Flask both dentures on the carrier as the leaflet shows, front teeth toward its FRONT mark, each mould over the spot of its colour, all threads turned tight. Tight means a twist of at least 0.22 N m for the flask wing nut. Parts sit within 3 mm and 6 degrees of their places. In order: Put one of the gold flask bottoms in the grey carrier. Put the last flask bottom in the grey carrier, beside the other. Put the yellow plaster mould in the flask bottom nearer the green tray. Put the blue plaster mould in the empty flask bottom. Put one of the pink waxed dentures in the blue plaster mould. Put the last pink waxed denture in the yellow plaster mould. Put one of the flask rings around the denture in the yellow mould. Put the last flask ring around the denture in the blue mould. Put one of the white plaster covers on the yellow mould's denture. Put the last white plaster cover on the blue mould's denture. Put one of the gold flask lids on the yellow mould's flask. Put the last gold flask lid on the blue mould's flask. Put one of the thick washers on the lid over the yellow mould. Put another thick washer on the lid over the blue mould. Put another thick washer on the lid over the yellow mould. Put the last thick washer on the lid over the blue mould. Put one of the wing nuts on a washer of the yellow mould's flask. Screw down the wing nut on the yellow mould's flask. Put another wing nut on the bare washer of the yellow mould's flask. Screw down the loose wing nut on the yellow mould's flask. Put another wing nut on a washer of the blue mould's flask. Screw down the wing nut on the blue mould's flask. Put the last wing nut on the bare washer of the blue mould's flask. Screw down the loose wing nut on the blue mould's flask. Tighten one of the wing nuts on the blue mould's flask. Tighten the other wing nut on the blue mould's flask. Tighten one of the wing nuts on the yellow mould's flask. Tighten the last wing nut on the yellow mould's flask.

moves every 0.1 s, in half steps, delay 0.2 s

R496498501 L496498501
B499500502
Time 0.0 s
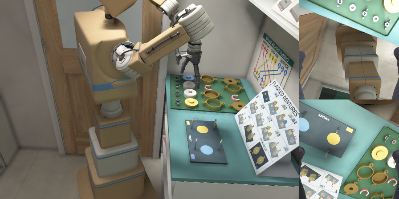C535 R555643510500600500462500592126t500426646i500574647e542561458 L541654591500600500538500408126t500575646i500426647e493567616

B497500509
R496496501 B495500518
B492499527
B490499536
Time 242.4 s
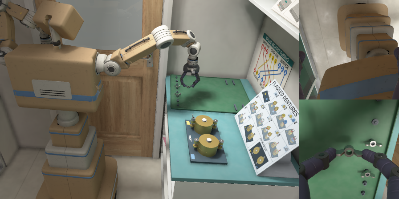C535 R570692574500600501400500506034t500474645i500525646e521608544 L361677591500600500600500493126t500575646i500426647e306595604

R517478409
R513482425
R507486446
R503490470
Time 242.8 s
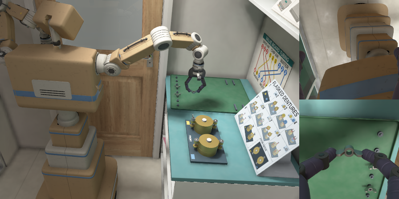C535 R574688554500600501400500506034t500474645i500525646e519606536 L361677591500600500600500493126t500575646i500426647e306595604

hold
R499496498
hold
B499500500
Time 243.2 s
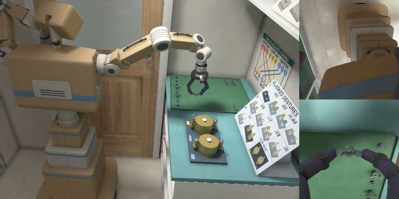C535 R576687547500600500400500506034t500474645i500525646e519606535 L361677591500600500600500493126t500575646i500426647e306595604

B494497500
B484491500
B473485501
B464481501
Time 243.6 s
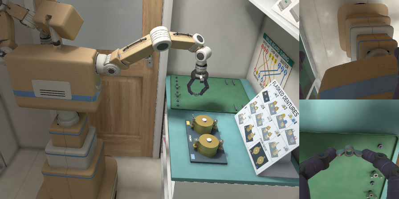C535 R576687546500600500400500506034t500474645i500525646e519606534 L361677591500600500600500493126t500575646i500426647e306595603

B456476501
B451474501
B449473501
B452474501
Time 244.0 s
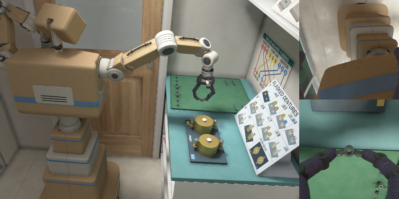C535 R583687531500600500400500506034t500474645i500525646e526606519 L367677576500600500600500493126t500575646i500426647e313595588

B456476501
B463480500
B474486500
B485492500
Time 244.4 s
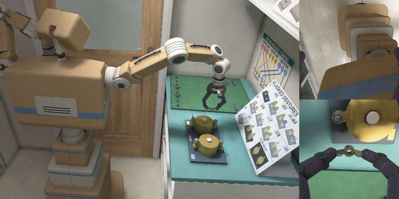C535 R592687511500600500400500506034t500474645i500525646e535606499 L377677555500600500600500494126t500575646i500426647e322595567

R495496505
hold
hold
hold
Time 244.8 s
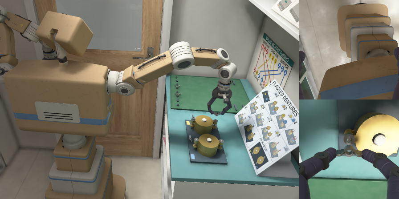C535 R596687503500600500400500506034t500474645i500525646e539605491 L380677547500600500600500494126t500575646i500426647e325596559

hold
hold
hold
hold
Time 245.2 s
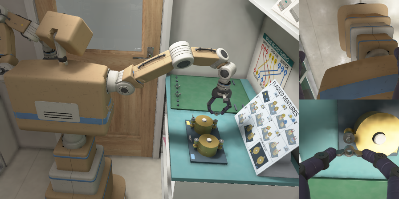C535 R596687504500600500400500506034t500474645i500525646e539606491 L380677547500600500600500494126t500575646i500426647e326595559

R498496491
R498496485
hold
hold
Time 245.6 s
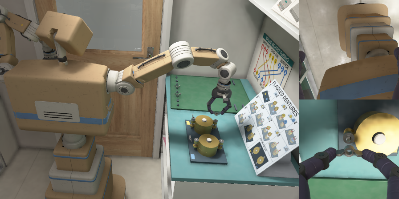C535 R596687503500600500400500506034t500474645i500525646e539606491 L380677548500600500600500494126t500575646i500426647e326595560

hold
R499514498
R499532498
R499534498
